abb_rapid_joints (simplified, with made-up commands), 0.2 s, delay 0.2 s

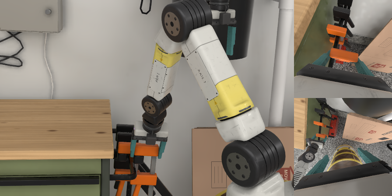R joints -22 11 -1 79 -9 94 21, 510 -58 1276, 0 0 -100, 0 -100 0, 110. L joints 9 25 6 126 17 1 -51, 610 146 916, 47 -16 -87, -44 -89 -7, 86. Camera -753 1002 1566, 82 -51 -27, -52 -85 3
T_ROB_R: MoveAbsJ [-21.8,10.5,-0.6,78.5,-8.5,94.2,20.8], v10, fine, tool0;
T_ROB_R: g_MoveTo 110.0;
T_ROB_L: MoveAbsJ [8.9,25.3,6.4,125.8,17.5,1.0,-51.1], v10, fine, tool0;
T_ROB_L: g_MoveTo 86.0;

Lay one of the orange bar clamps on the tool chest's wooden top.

T_ROB_R: MoveAbsJ [-21.8,10.5,-0.6,78.6,-8.5,94.2,20.8], v10, fine, tool0;
T_ROB_L: MoveAbsJ [-3.4,22.4,-2.6,125.9,18.2,7.8,-47.9], v300, fine, tool0;
T_ROB_L: g_MoveTo 76.0;
